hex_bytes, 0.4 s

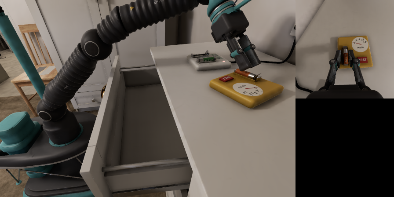R 250 148 353, 33 70 -63, -90 3 -44, 22. Camera 409, -4 57 82, 100 6 0

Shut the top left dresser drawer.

8D69446888D880F73CE83
